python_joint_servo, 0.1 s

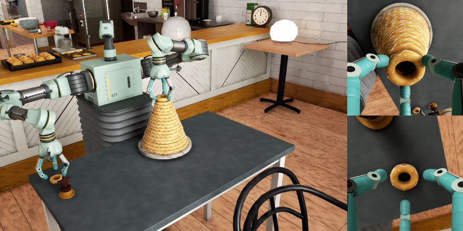R joints 107 87 -111 116 -124 105 -41, 348 -473 43, 0 0 -100, -79 -61 0, 64, tips 0 -40 146, 35 20 146, -34 20 146. L joints 112 19 -78 104 -116 130 54, 417 40 265, 6 1 -100, 98 21 6, 57, tips 0 37 146, 31 -18 146, -31 -18 146. Torso joints 269. Base. Camera 1534 -763 759, -73 56 -40, 62 78 -3
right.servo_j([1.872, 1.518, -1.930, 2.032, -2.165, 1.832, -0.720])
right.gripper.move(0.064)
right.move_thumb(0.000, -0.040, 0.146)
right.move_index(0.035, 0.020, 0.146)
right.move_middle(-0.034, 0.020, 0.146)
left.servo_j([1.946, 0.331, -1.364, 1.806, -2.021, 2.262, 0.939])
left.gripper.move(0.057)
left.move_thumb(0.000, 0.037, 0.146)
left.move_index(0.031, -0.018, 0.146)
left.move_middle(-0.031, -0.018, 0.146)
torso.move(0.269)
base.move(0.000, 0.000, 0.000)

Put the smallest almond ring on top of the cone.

right.servo_j([1.872, 1.516, -1.929, 2.032, -2.164, 1.832, -0.717])
right.move_thumb(0.000, -0.041, 0.146)
left.servo_j([1.946, 0.334, -1.365, 1.807, -2.022, 2.262, 0.937])
left.gripper.move(0.042)
left.move_thumb(0.000, 0.027, 0.143)
left.move_index(0.019, -0.011, 0.142)
left.move_middle(-0.018, -0.012, 0.142)
